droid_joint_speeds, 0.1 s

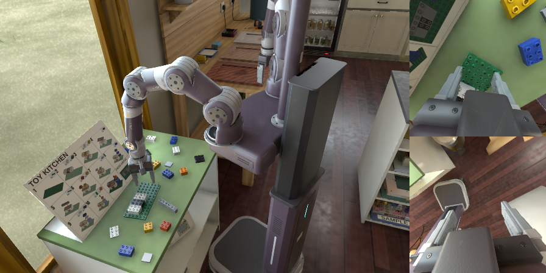R joints 46 11 20 123 0 26 -46, 262 -398 305, 0 0 -100, 0 -100 0, 94. L joints 22 54 39 76 -1 11 -60, 399 329 46, -1 0 -100, -62 -78 1, 62. Torso joints 819. Base. Camera -429 780 945, 56 -57 -60, -74 -67 -5

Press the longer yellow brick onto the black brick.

[0.00, 0.00, 0.00, 0.00, 0.00, 0.00, 0.00, 0.00, -0.28, 0.04, -0.04, -0.07, 0.07, 0.04, 0.92, 0.34, 0.000, 0.000, 0.000, 0.00]
